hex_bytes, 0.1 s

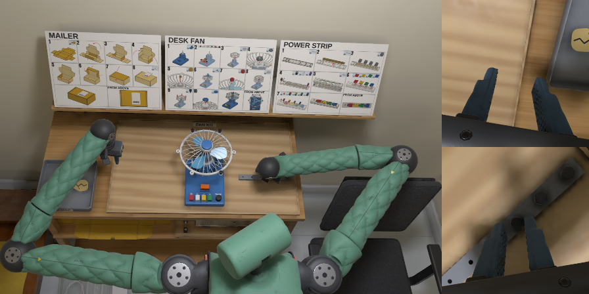R 338 1711 933, 19 92 34, 87 0 -49, 21. L -327 1564 898, 0 100 0, -100 0 8, 40. Camera 1762, 6 85 53, 100 -7 0

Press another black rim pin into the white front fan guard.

7F07FE82B803815803CFB800800800800800800A3E
